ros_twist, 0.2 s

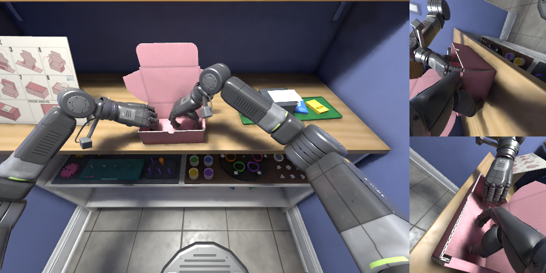R 553 71 869, 13 -3 -99, 7 100 -2, 50, tips 15 14 125, 24 80 125, 6 79 125, -10 40 66, -21 39 60. L 559 215 874, 62 -4 -78, 13 99 5, 8, tips 14 -35 122, 21 -57 124, 4 -58 123, -12 -56 120, -27 -60 109. Base. Head 0 40. Camera 152 -1 1267, 66 0 -75, 0 -100 0

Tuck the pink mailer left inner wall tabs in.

right_twist: {linear: {x: 0.002, y: -0.001, z: -0.001}, angular: {x: 0.00, y: 0.00, z: 0.00}}
right_gripper: {position: 0.057}
right_thumb: {thumb_x: 0.000, thumb_y: 0.000, thumb_z: 0.000}
right_index: {index_x: 0.000, index_y: 0.000, index_z: 0.000}
right_middle: {middle_x: 0.000, middle_y: 0.000, middle_z: 0.000}
right_ring: {ring_x: 0.000, ring_y: 0.000, ring_z: 0.000}
right_little: {little_x: 0.000, little_y: 0.000, little_z: 0.000}
left_twist: {linear: {x: 0.000, y: -0.001, z: 0.014}, angular: {x: 0.00, y: 0.00, z: 0.00}}
left_gripper: {position: 0.010}
left_thumb: {thumb_x: -0.005, thumb_y: 0.021, thumb_z: 0.005}
left_index: {index_x: 0.000, index_y: -0.016, index_z: 0.000}
left_middle: {middle_x: 0.000, middle_y: -0.010, middle_z: 0.000}
left_ring: {ring_x: 0.000, ring_y: -0.010, ring_z: 0.000}
left_little: {little_x: 0.000, little_y: -0.010, little_z: 0.000}
cmd_vel: {linear: {x: 0.000, y: 0.000}, angular: {z: 0.00}}
head: {pan: 0.00, tilt: 0.00}
